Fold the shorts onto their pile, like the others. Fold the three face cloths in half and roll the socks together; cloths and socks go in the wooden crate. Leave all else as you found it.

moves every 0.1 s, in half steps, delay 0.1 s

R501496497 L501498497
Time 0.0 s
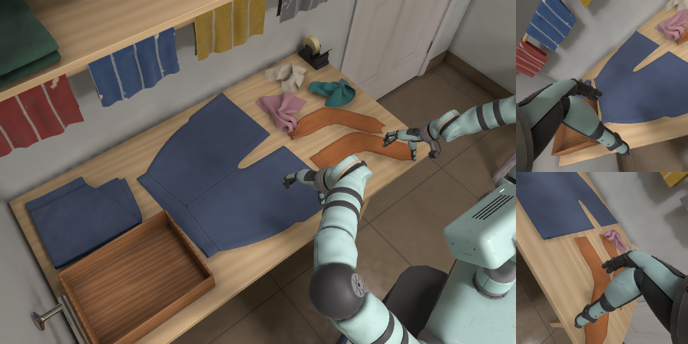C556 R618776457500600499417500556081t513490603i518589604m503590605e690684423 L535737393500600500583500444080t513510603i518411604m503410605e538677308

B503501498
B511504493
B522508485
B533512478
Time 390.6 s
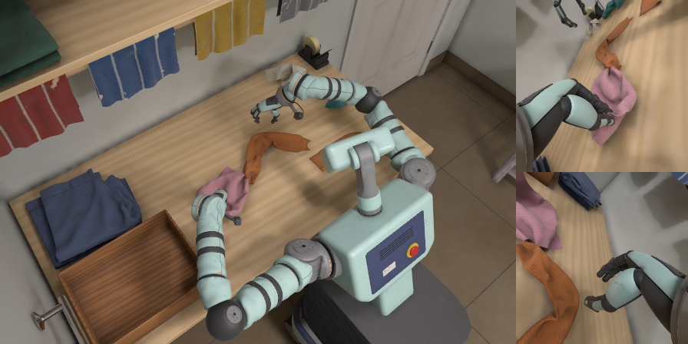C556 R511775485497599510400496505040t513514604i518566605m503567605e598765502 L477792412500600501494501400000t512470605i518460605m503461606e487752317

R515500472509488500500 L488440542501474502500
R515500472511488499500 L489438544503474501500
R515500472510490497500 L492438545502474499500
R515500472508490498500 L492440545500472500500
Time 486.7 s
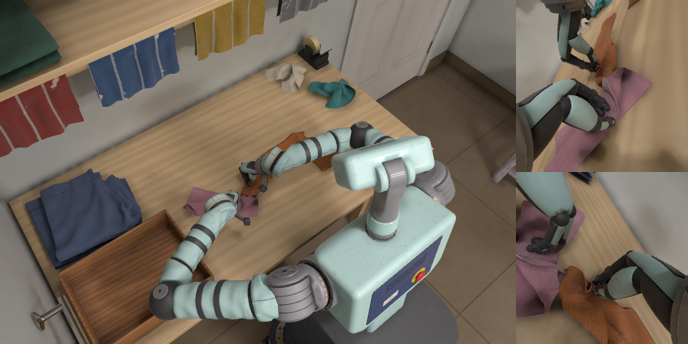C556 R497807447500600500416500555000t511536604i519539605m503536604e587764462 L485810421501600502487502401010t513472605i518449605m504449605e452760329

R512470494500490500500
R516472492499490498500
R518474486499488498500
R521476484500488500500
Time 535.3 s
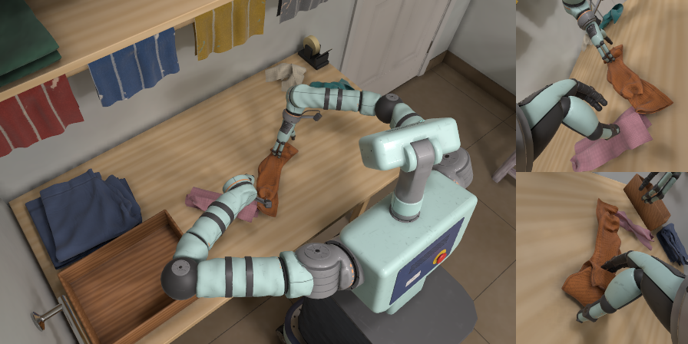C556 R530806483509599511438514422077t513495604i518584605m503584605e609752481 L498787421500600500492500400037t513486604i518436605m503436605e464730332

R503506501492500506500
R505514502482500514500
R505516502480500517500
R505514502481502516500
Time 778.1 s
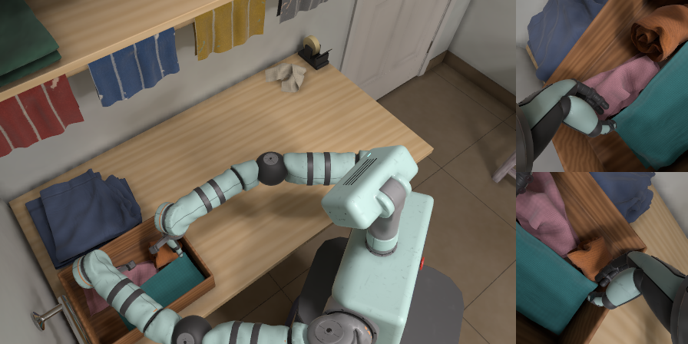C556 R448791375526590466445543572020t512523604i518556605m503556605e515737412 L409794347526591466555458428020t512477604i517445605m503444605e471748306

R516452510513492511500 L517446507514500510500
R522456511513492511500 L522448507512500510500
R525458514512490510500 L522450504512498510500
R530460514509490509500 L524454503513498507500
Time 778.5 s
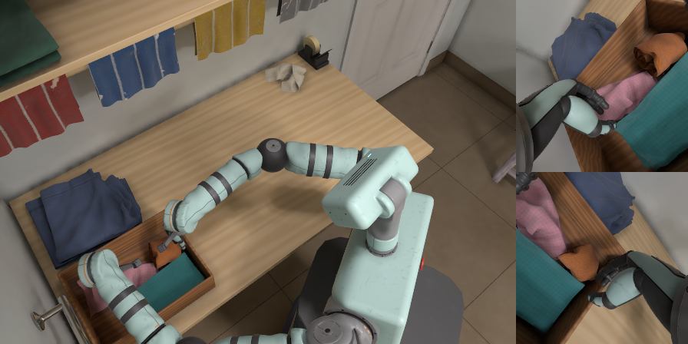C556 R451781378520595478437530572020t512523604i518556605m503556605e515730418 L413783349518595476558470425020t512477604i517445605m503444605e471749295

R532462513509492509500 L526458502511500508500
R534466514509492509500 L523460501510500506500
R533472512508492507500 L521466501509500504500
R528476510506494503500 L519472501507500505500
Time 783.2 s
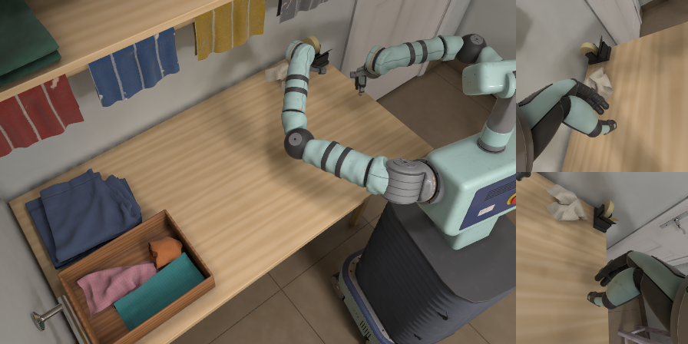C556 R593772521501598482495518598020t512523604i518556605m503556605e669721515 L541772525499598482492482402020t512477604i517445605m503444605e536748441

hold
R505492504501492502500t500494500i500506500m500506500 L502494499502502499500t500506500i500494501m500494500
R509488513504484503500 L502490504503506501500
R514486518504480503500 L503488505504508500500i500495500
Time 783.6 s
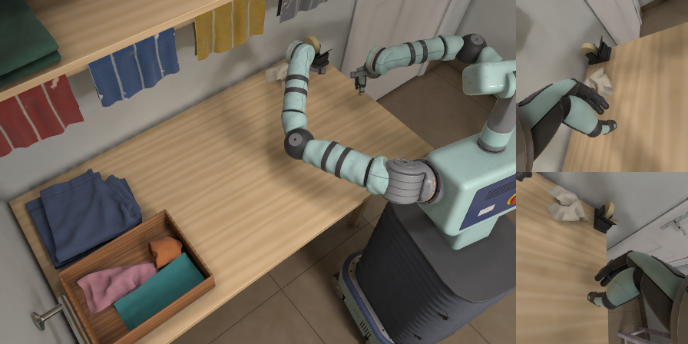C556 R593771521501598483492517598022t512522604i518557605m503557605e670721516 L540772525499599483491483402022t512478604i517443605m503443605e536748441

R512484519504476503500 L501488506504508500500
R513482520505474502500 L498486505504510500500
R514480522505472502500 L498486505505512497500
R513480525505470504500 L500484504505512497500
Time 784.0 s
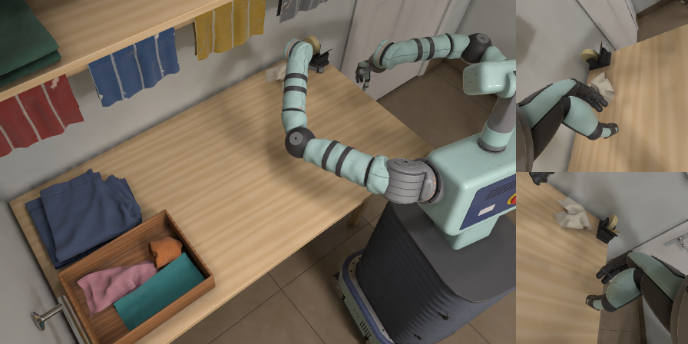C556 R595769526503599486474514596032t512517604i518562605m503562605e675723519 L540770527498599486484486402032t512483604i517439605m503438605e536748442

R513480525505468504500 L499484507506510499500
R516478526506466503500 L499484507506512499500
R516478526506466503500 L499484507506512499500
R516480526506468503500 L499484507506512499500
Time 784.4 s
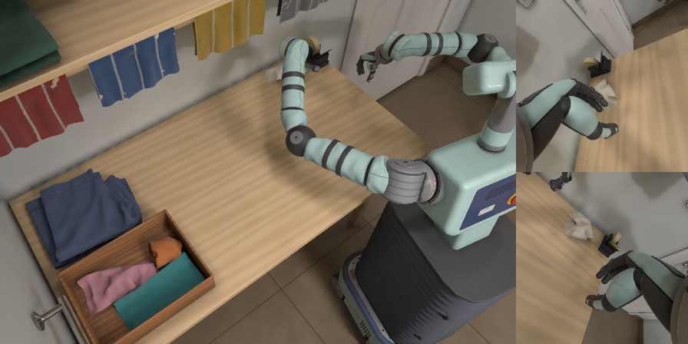C556 R598765532503600491451509587032t512517604i518562605m503562605e683726522 L539767529499600491475491404032t512483604i517438605m503438605e537747443

R515478524506468503500 L498484505506512499500
R515480524505468504500 L498486505506512499500
R514482522504470503500 L498486505506510499500
R511482521504474503500 L500486504504508500500
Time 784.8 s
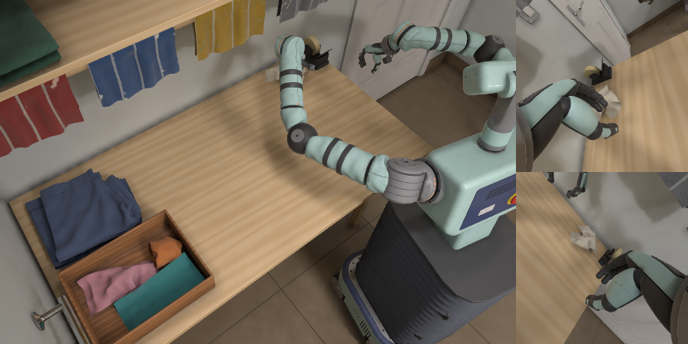C556 R601761538502600496431504572032t512517604i518562605m503562605e690730524 L538765531499600496466496406032t512483604i517438605m503438605e538746445

R510484520504476503500 L500486504504508500500
R510484515504478503500 L499488503504508500500
R509486513504482503500 L499490503504508498500
R506492508503490501500 L500494500502504499500
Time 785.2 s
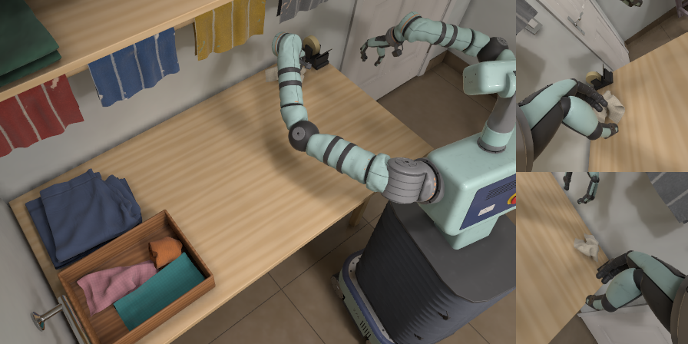C556 R603757542500600499418501558032t512517604i518562605m503562605e694731525 L538762533500600499460499408032t512483604i517438605m503438605e539745446

R504496500 L504496498
hold
hold
R502498499 L501498497
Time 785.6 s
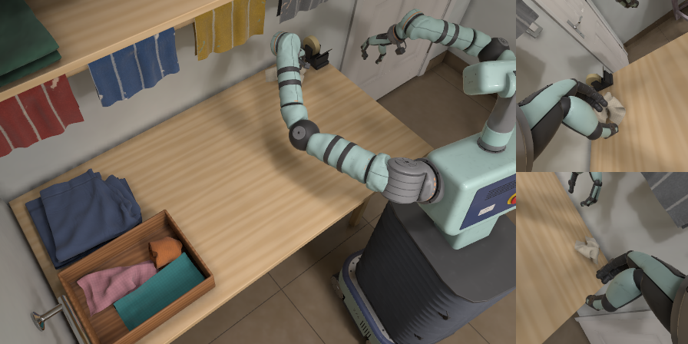C556 R603757543500600500416500554032t512517604i518562605m503562605e695732525 L537762533500600500458500409032t512483604i517438605m503438605e539745447

R502508499e495516503 L502508499e501510506
R502524499e495530507 L502522499e497526508
R501538502e496540513 L500538500e491542509
R499546503497500499500e498546517 L501548502499500498500e488550506
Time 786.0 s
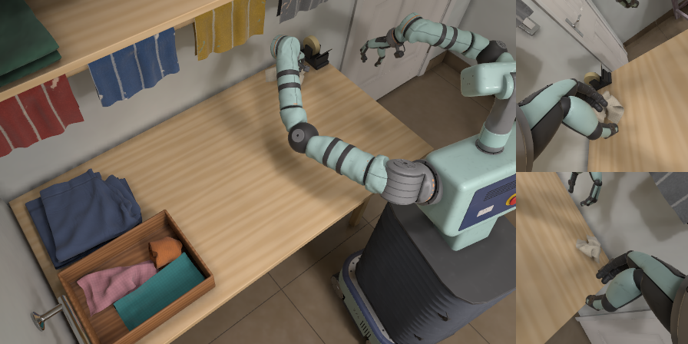C556 R603761544500600500416500554032t512517604i518562605m503562605e695735526 L537766533500600500458500409032t512483604i517438605m503438605e538748447

R500552500e498550517 L501552502e485554506
R502544499e499546519 L502542499e485550506
R504534498e499544519 L503536496e485548506
R504532498e496544518 L503534496500500500500e486546507
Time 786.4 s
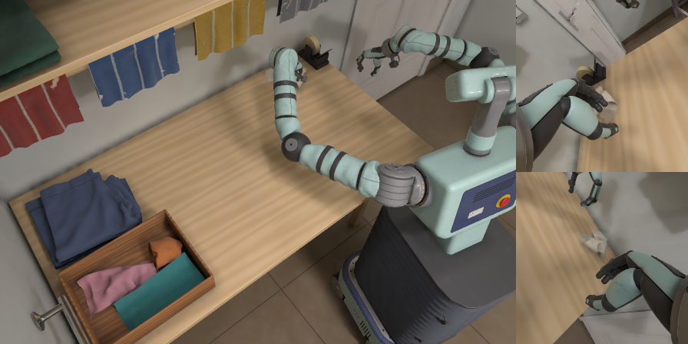C556 R603773544501600499416501554032t512517604i518562605m503562605e695745530 L537778534501600499458500409032t512483604i517438605m503438605e535760447

R503534496e496544518 L503534496e486544507
R503532496e496540518 L504530498e486542507
R502532499e496540518 L502530499e484542508
R502534499e497542520 L501534497e483544507
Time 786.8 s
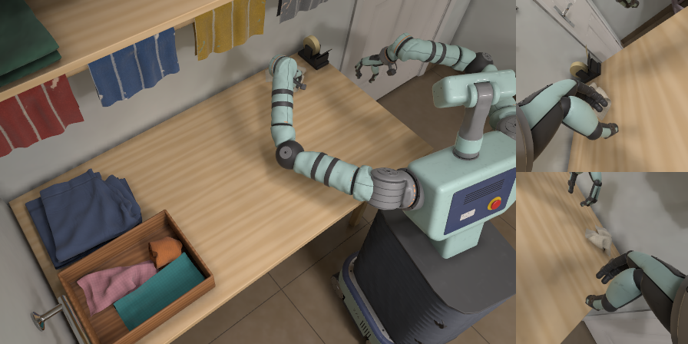C556 R603781544500600499416501554032t512517604i518562605m503562605e695754534 L537787534501600499458500409032t512483604i517438605m503438605e530770447

R504532498e497540520 L503532496e483542507
R503528496e497536520 L503528496e482538505
R503522494501500502500e497532520 L504520495501500502500e481534507
R503508494503500501500e497522515 L504506495e485522506
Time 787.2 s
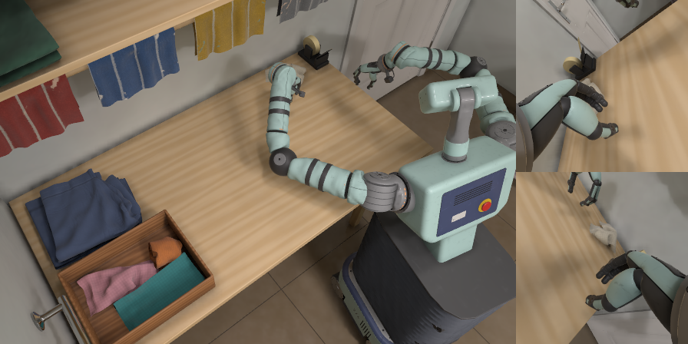C556 R603789544500600499416501554032t512517604i518562605m503562605e695762538 L537795533501600499458500409032t512483604i517438605m503438605e526779447

R504494495e497504506 L502492495e493504504
hold
L504494495
R502500499 L504502498500500500500
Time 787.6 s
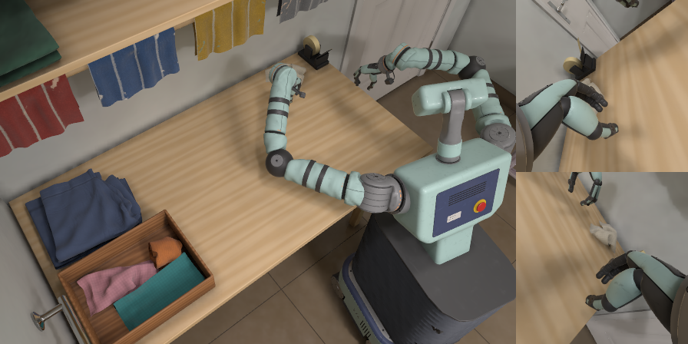C556 R603789543500600500416500554032t512517604i518562605m503562605e695763540 L537794533500600500458500409032t512483604i517438605m503438605e523781446

hold
L501502506t501499500
L499498519t501494499i500503499m500502499
L497498533t500499500i500499500m500501500
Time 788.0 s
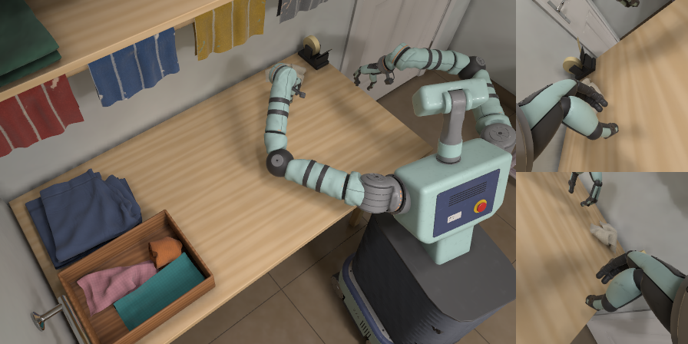C556 R603789544500600500416500554032t512517604i518562605m503562605e695764540 L537794534500600500458500409031t513483604i517439605m503438605e523781447

L495502543500502500500t500494499i500503500m500502500
L495504547t501488498i500507499m500504499
L496506552t500502500i500500501m500499500
L493506556503500501500t500505501m500499500
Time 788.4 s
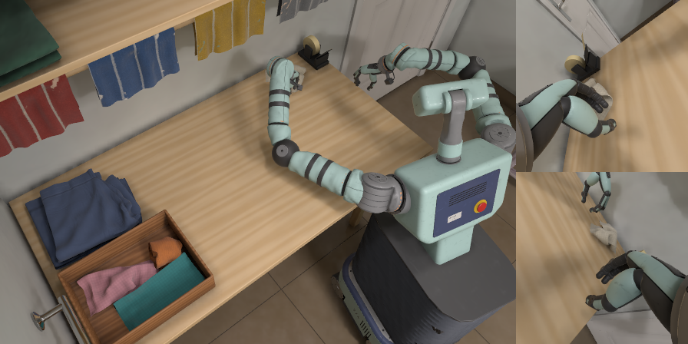C556 R603789544500600500416500554032t512517604i518562605m503562605e695764540 L536795544501600499457500410019t513474603i517444604m503442605e528780456

L494508557503502501500m500498501
L495512559i500499500
L495518559
L497526551
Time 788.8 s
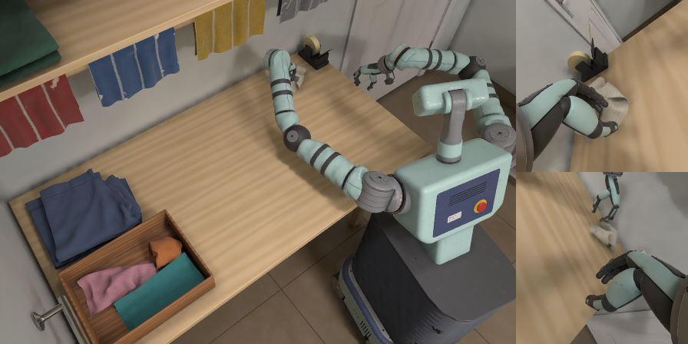C556 R603789544500600500416500554032t512517604i518562605m503562605e695764540 L534798557501600500456500410028t513481604i517440606m503440605e538777469

L500530534
L501532515
L502536504
R501498497 L501532497
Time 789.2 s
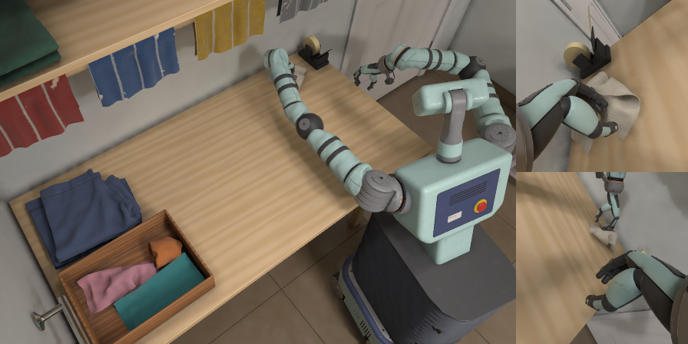C556 R603789544500600500416500554032t512517604i518562605m503562605e695764540 L533806565501600500456500410029t513481604i517440606m503440605e548773478

L502516495
hold
L505498493
hold
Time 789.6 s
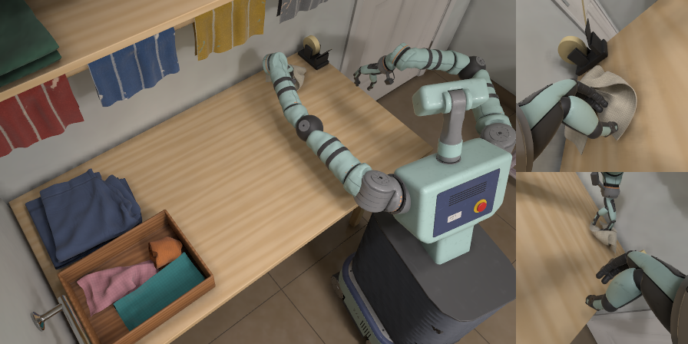C556 R603789544500600500416500554032t512517604i518562605m503562605e695764540 L533809565500600500456500410029t513481604i517440606m503440605e548776478

hold
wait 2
L505500493
L505506493
L503506494
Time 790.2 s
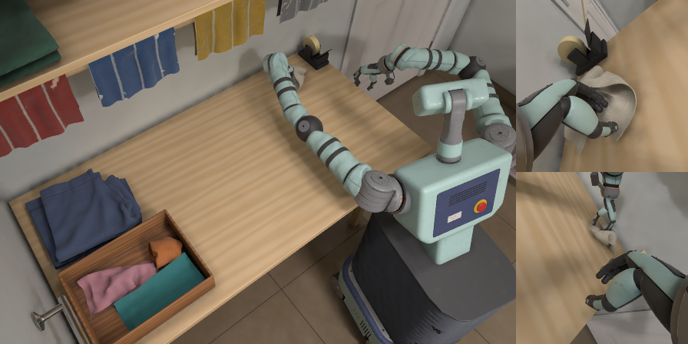C556 R603789544500600500416500554032t512517604i518562605m503562605e695764540 L533810565500600500456500410029t513481604i517440606m503440605e548776478

hold
hold
hold
L503504494t500501500
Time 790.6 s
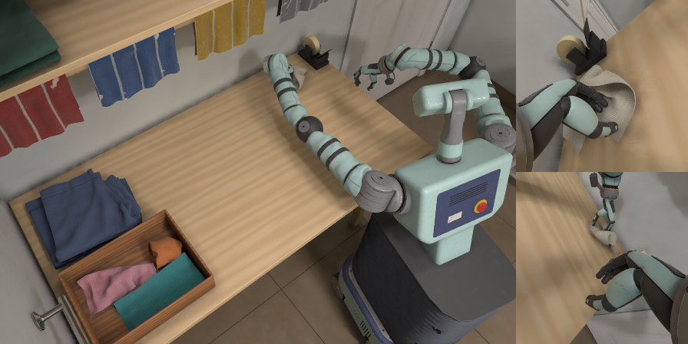C556 R603789544500600500416500554032t512517604i518562605m503562605e695764540 L533811565500600500456501410029t513481604i517440605m503440605e548776478

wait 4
Lt500497500i500504500m500504500
Lt500496500i500506500m500505500
hold
Lt500496500i500506500m500505500
Lt500496500i500506500m500505500
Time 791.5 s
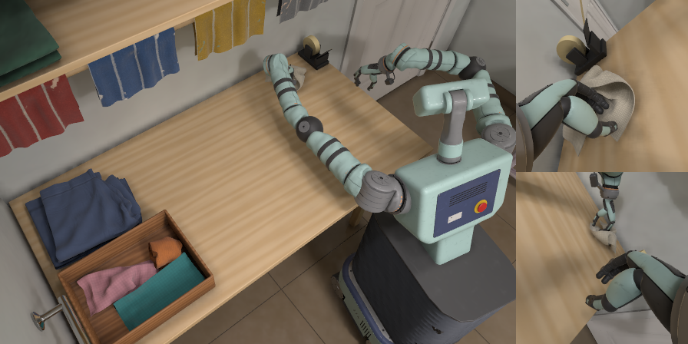C556 R603789543500600500416500554032t512517604i518562605m503562605e695764540 L533811565500600500456501410022t512479604i517445606m503444605e548777478

Lt500496500i500506500m500505500
L502502495t500496500i500506499m500505500
Lt500495500i500506500m500505500
L503504494t500495500i500506500m500505500
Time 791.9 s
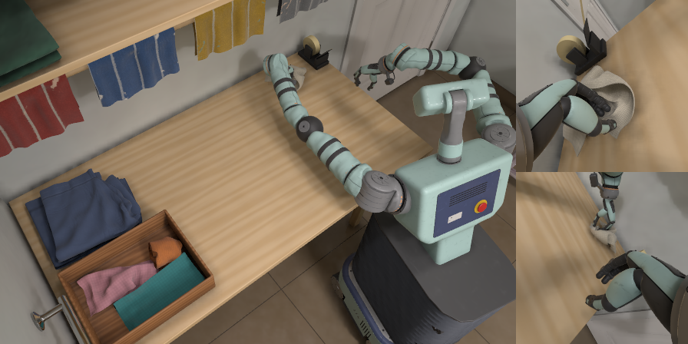C556 R603789544500600500416500554032t512517604i518562605m503562605e695764540 L533810565500600500456500410013t513476604i517451606m503450605e548776478

Lt500495500i500505500m500505500
Lt500494500i500507499m500505500
Lt501493500i500507498m500505500
Lt501498499m500505500
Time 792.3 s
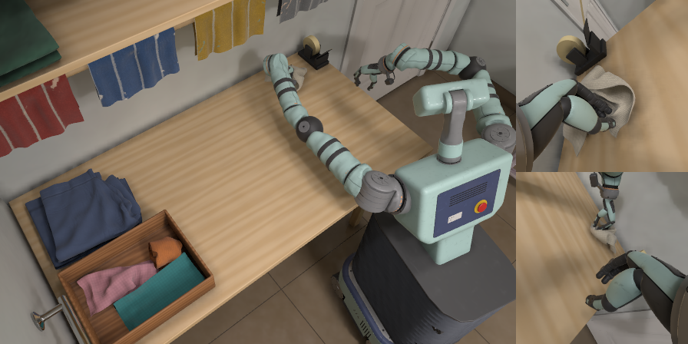C556 R603789543500600500416500554032t512517604i518562605m503562605e695764540 L533810565500600500456500410006t512474605i518456606m503455605e548777478

L503504496m500506500
Lt502486496i499507497m500503498
Lt503472490i498514493m501506496
Lt505461481i497521488m501509493
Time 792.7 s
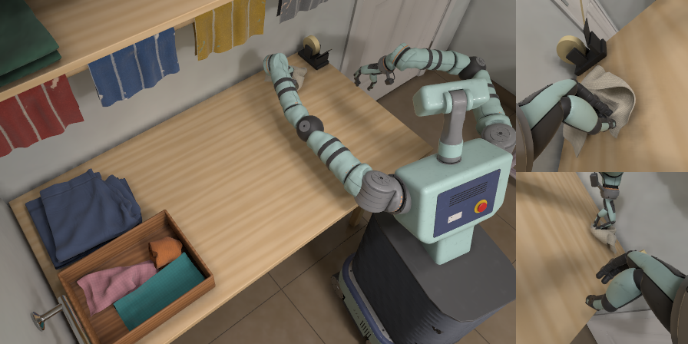C556 R603789544500600500416500554032t512517604i518562605m503562605e695764540 L533810565500600500456500410002t512475605i518461604m503460605e548776478

Lt505463481
Li497521487
L503504494
Li497522487
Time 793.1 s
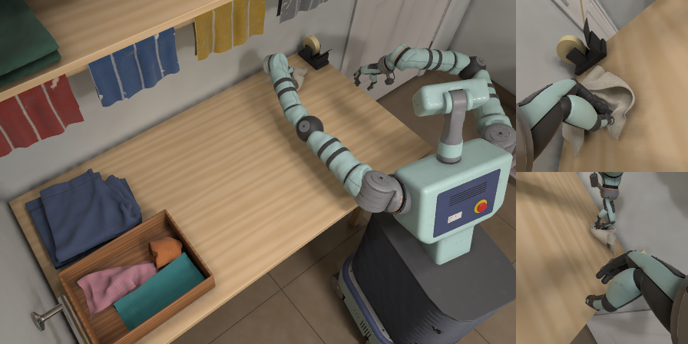C556 R603789544500600500416500554032t512517604i518562605m503562605e695764540 L533810565500600500456500410000t513469605i518460605m505459605e548776478

hold
hold
L506494486
L512484476498502501500
L515478468500504500500
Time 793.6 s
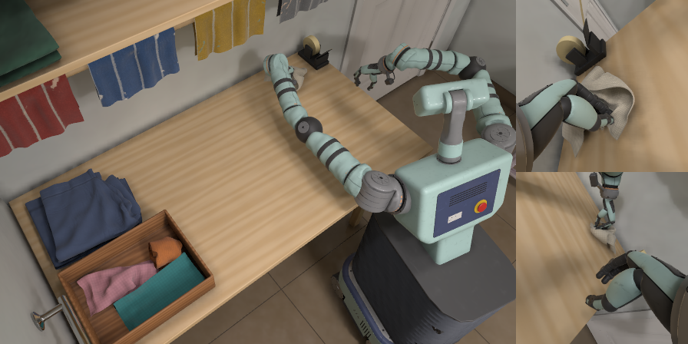C556 R603789544500600500416500554032t512517604i518562605m503562605e695764540 L534810564500600500456500410000t513469605i518460605m505458605e546778477

L518478461500504500500
L520484456500504500500
L521488453499504498500
L522492450499506498500
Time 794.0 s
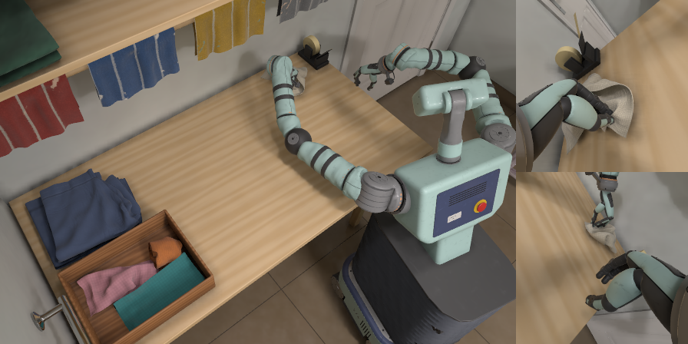C556 R603789543500600500416500554032t512517604i518562605m503562605e695764540 L537807557499600500454500411000t513469605i518460605m505458605e538783468

L522494450
L522494450499504498500
L520494451499504498500
L518496457500504500500
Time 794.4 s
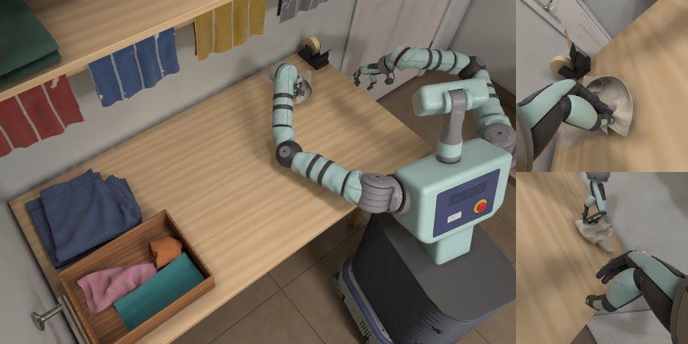C556 R603789544500600500416500554032t512517604i518562605m503562605e695764540 L541806546500600500451500413000t513469605i518460605m505458605e531787459

L515496465498504501500
L509496479
Lt505466481
L502498499499500498500
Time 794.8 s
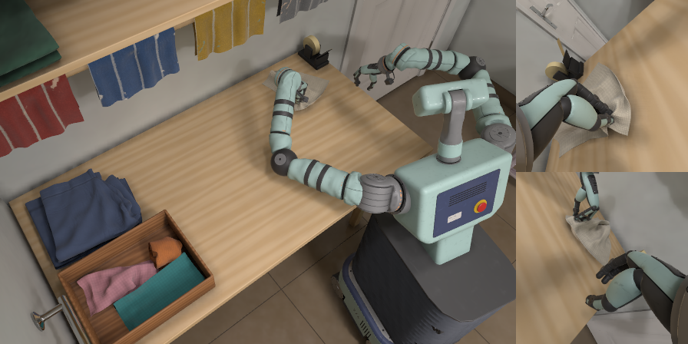C556 R603789544500600500416500554032t512517604i518562605m503562605e695764540 L544805539499600500449499414000t513469605i518460605m505458605e527788453

hold
hold
hold
R492502506500492500500 L507496487
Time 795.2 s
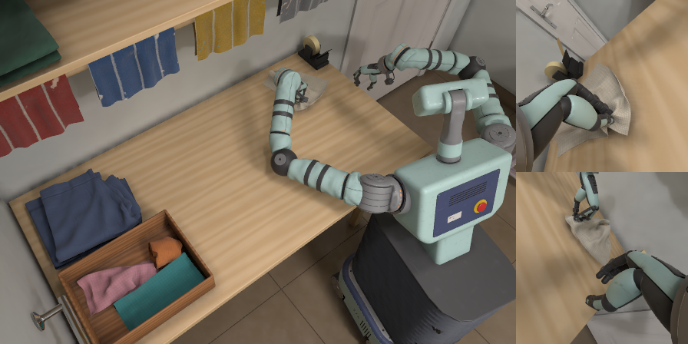C556 R603789544500600500416500554032t512517604i518562605m503562605e695764540 L544805539500600499449500414000t513469605i518460605m505458605e527788453

R482508514500482500500 L515494476500502500500
R475512517501474502500 L520494469
R470512520501472502500 L523494466500502500500
R466516522500470500500 L525492462
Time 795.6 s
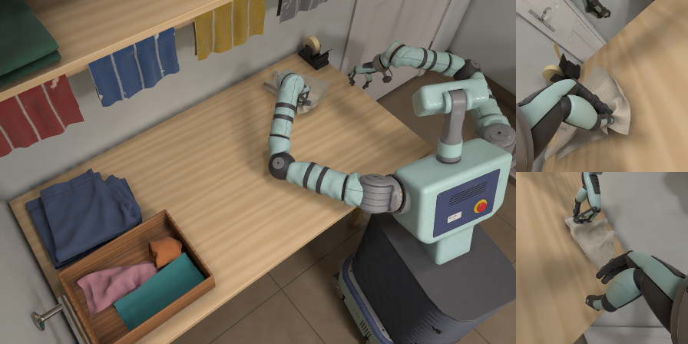C556 R598792547500600500409500541032t512517604i518562605m503562605e692768540 L547805534500600500448500414000t513469605i518460605m505458605e526789449

R466516525500468500500 L526492459499502498500
R467516524501468502500 L525494462499504498500
R471514522501470502500 L524494465
R473510518501474502500 L522494468500502500500
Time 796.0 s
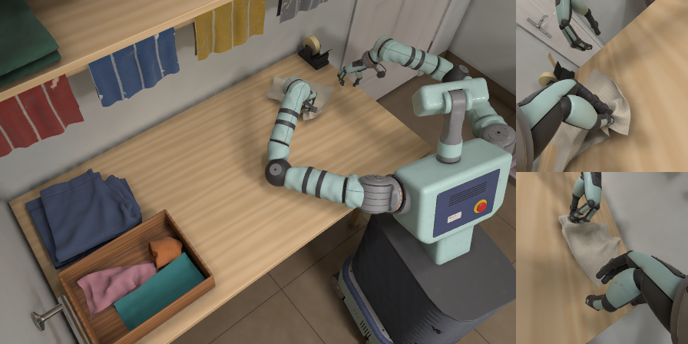C556 R591796553500600499402500518032t512517604i518562605m503562605e684773539 L552804526500600500446500416000t513469605i518460605m505458605e523788443

R480508513501478502500 L518494475
R489504506 L510494486
hold
hold
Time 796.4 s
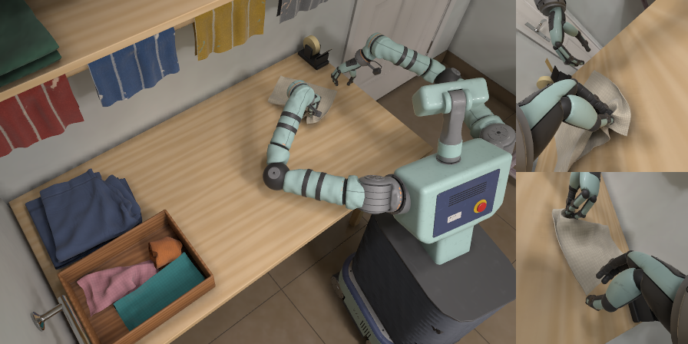C556 R586798555500600499400500505032t512517604i518562605m503562605e677776538 L555804521500600500446500416000t513469605i518460605m505458605e521788439

hold
hold
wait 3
R490502503500496500500t501502500i500499500
R476508506500492500500t501508499i500495499m500498500
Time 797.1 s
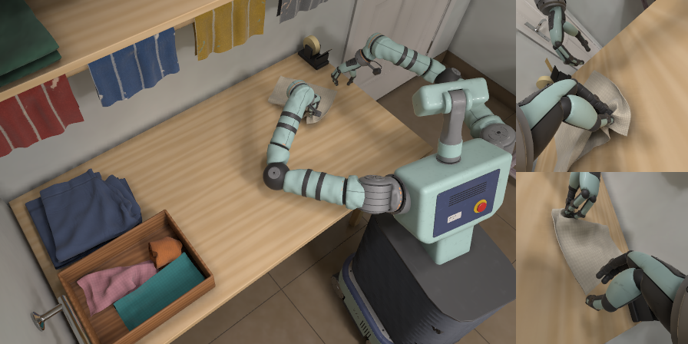C556 R586798556500600500400500505032t512517604i518562605m503562605e677776538 L555804521500600500446500416000t513469605i518460605m505458605e521788439

R471516504502490499500t501503500i500498500m500499500
R471520504502490499500t501508498i500495499m500497499 L502498499
R475524504500492500500t500497500i500502500m500499500
R481528503500494500500t499496501
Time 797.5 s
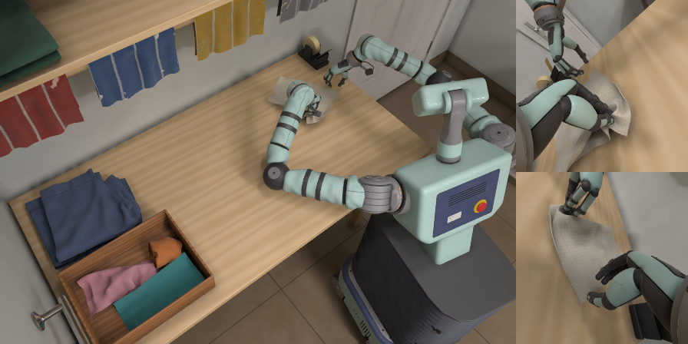C556 R579802557500600500400500497022t513524603i518557605m503560605e669776535 L555804521500600500446500416000t513469605i518460605m505458605e521788439

R489530501i500503501m500501501
R496526500
R499514498
L502496499
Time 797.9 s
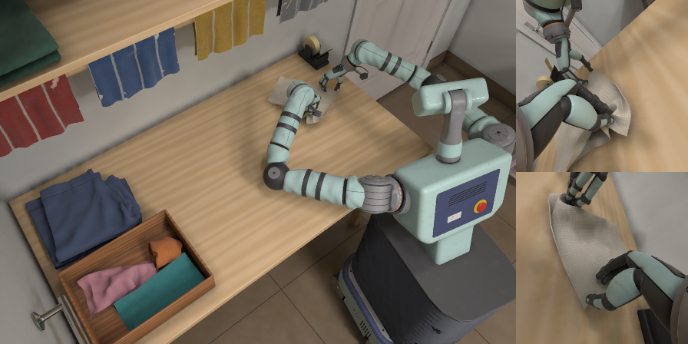C556 R576809558501600499400501495030t512518605i518561605m503560605e665779532 L555804521500600500446500416000t513469605i518460605m505458605e521788439

hold
hold
hold
R504504498
R504510498
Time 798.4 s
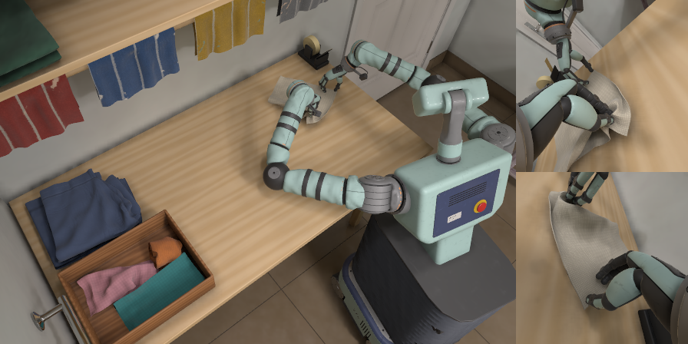C556 R576809558500600500400500495030t512518605i518560606m503560605e665780532 L555804522500600500446500416000t513469605i518460605m505458605e521788439

R504508498
R504506498
hold
Rt501500500
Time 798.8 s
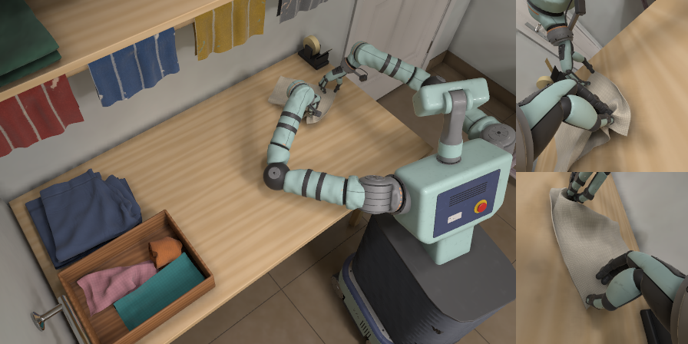C556 R576811558500600500400500495029t512518605i518560605m503560605e665781532 L555804521500600500446500416000t513469605i518460605m505458605e521788439

hold
Rt501501500
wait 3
Rt501506500i500495500m500495500
R504504498
Ri500494500m500495500
Rt500505500i500494500m500495500
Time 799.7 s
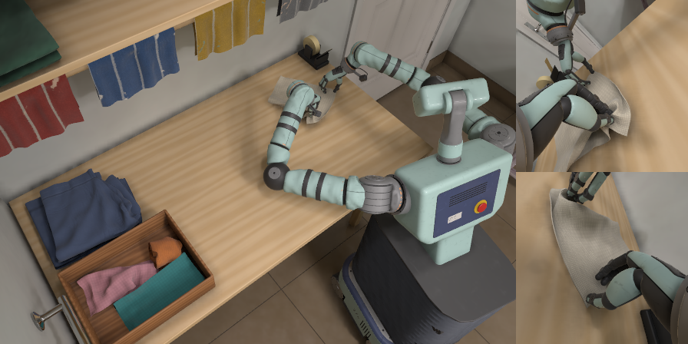C556 R576811558500600500400500495024t513521605i518557606m503557605e665781532 L555804521500600500446500416000t513469605i518460605m505458605e521788439

Rt500505500i500494500m500495500
Rt500505500i500494500m500495500
Rt500506500i500494500m500495500
Rt500507500i500494500m500495500
